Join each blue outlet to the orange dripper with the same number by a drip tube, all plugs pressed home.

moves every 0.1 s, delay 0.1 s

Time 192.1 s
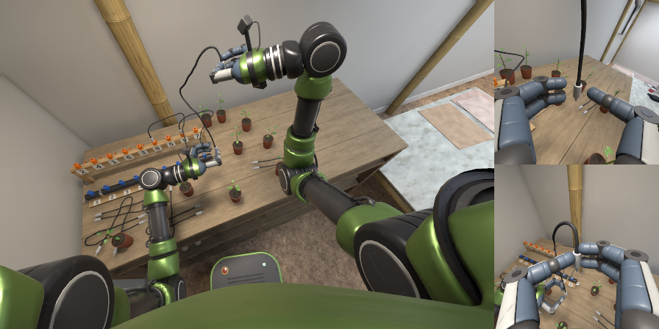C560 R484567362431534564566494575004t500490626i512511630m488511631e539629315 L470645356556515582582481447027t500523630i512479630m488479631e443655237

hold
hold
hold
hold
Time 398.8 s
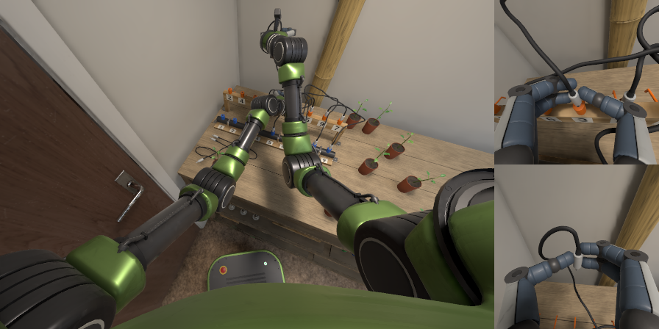C560 R532588444532521592595488470005t500489628i512511630m488512630e541626319 L542643423520539590589532467003t500510629i512492630m488489632e476621302

hold
hold
hold
hold
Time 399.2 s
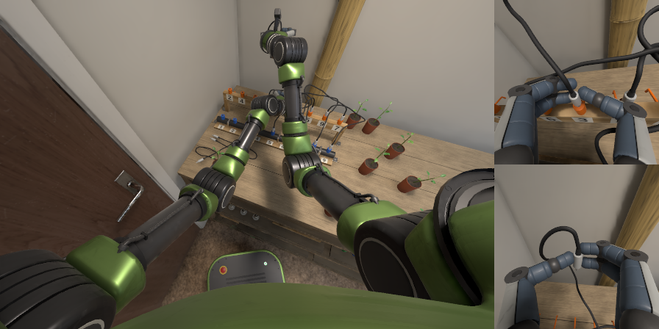C560 R532588444532521592595488470005t500489628i512511630m488512630e541626319 L542643423520539590589532467003t500510629i512492630m488489632e476621302

hold
L499501498
L499503498
L500504498
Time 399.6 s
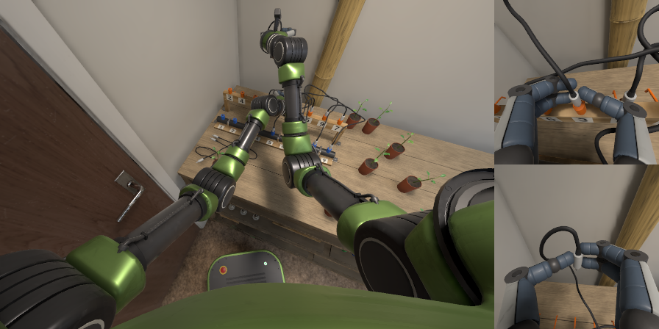C560 R532588444532521592595488470005t500489628i512511630m488512630e541626319 L542643423520539590589532467003t500510629i512492630m488489632e476621302

L500505499
L500503499500500500500
hold
hold
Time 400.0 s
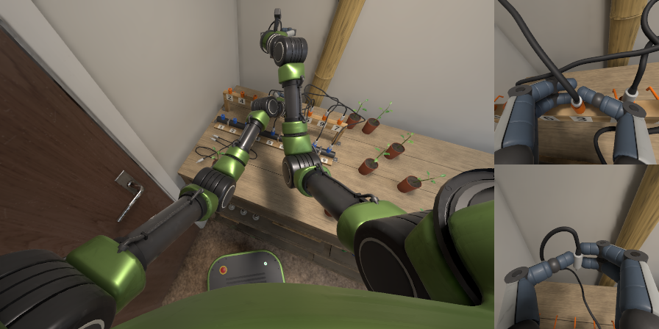C560 R532588444532521592595488470005t500489628i512511630m488512630e541626319 L542645423519539590589532467001t500509629i512492630m488491631e476621302

hold
hold
hold
hold
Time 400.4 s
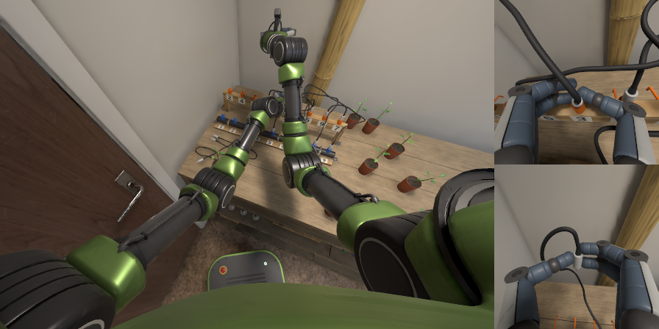C560 R532588444532521592595488470005t500489628i512511630m488512630e541626319 L543645423519539590589532467001t500509629i512492630m488491631e476621302

L499499498501500500500
hold
hold
hold
hold
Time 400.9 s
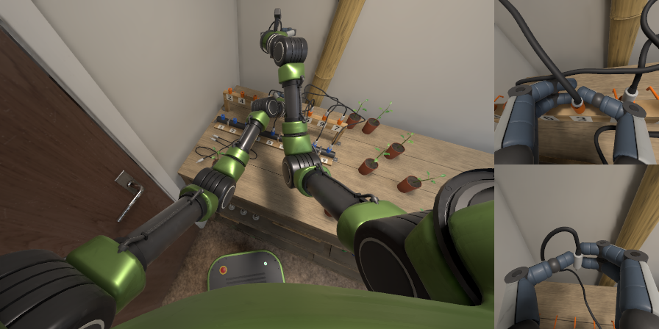C560 R532588444532521592595488470005t500489628i512511630m488512630e541626319 L542645423519539590589532467001t500509629i512492630m488491631e476621301

Lt500502500i500498500m500499499
Lt500506501i500494501m500495500
Lt500510501i500491501m500491500
Lt500509500i500491500m500492500
